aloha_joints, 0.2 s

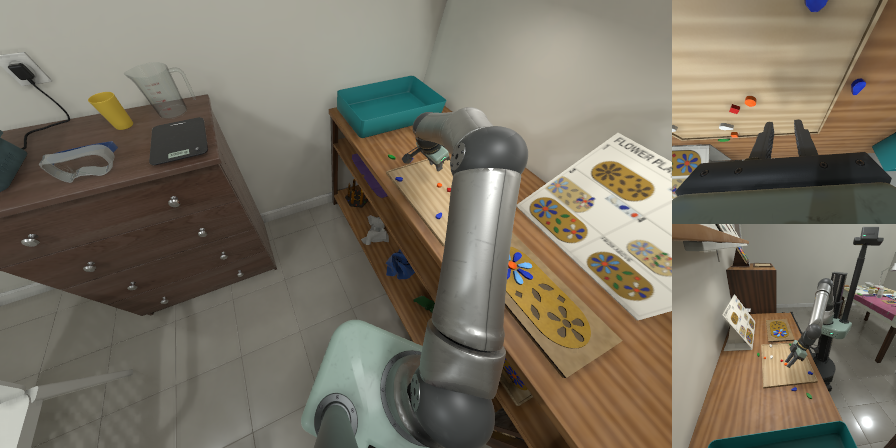R joints -11 50 6 70 -43 49 -97, 753 79 72, 40 -37 -84, 67 74 0, 29. Torso joints 421. Base. Camera -2 177 641, 52 21 -82, 38 -93 0
[-0.195, 0.871, 0.101, 1.227, -0.758, 0.860, -1.700, 0.26, 0.421, 0.000, 0.000, 0.000]

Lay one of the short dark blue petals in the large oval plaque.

[-0.252, 1.012, 0.115, 0.983, -0.764, 0.939, -1.748, 0.26, 0.421, 0.000, 0.000, 0.000]
